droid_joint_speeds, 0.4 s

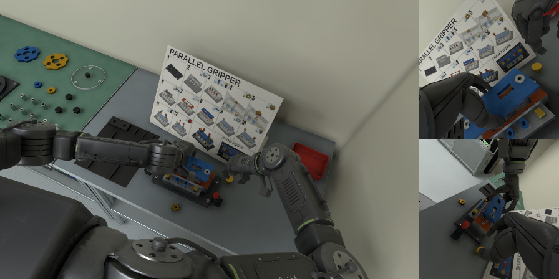R joints 29 58 -51 87 99 -57 -75, 442 -279 114, 0 0 -100, 15 99 0, 17, tips 13 19 104, 13 60 105, 5 37 62, -8 34 56, -18 33 50. L joints 44 1 -85 81 7 -75 77, 456 -123 106, 1 0 -100, -99 15 -1, 54, tips 12 -4 104, 20 -71 105, 5 -71 105, -8 -34 48, -18 -33 44. Torso joints 933. Base. Camera 70 -265 876, 53 11 -84, 28 -96 6

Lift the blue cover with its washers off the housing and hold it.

[0.00, 0.00, 0.00, -0.01, 0.00, 0.00, -0.01, 0.79, 0.000, 0.000, 0.000, 0.000, 0.000, 0.000, 0.000, 0.000, 0.000, 0.000, 0.000, 0.000, 0.000, 0.000, 0.000, 0.04, 0.54, 0.04, 0.52, 0.10, 0.01, -0.05, 0.51, 0.000, 0.000, 0.000, 0.000, 0.000, 0.000, 0.000, 0.000, 0.000, 0.000, 0.000, 0.000, -0.001, -0.002, -0.001, 0.003, 0.000, 0.000, 0.000]
